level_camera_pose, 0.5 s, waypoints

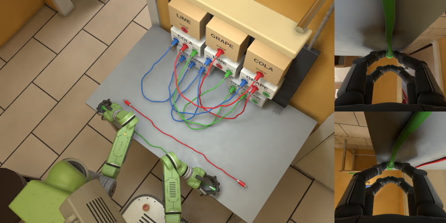R 76 1544 220, 74 56 -37, 45 0 89, 11, tips 18 -13 145, 18 14 145, -18 5 142, -18 -4 142. L -462 1544 633, -65 56 51, -61 0 -79, 11, tips 18 12 145, 18 -14 145, -18 -4 143, -18 5 143. Base. Camera 1571, -8 93 36, 100 9 0
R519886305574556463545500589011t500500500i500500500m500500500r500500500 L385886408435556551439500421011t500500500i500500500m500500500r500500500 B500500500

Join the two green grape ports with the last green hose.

R518877307577556468538500593000t500528484i500459474m500469479r500531478 L387874408435556551439500421000t500475486i500537478m500530480r500471481
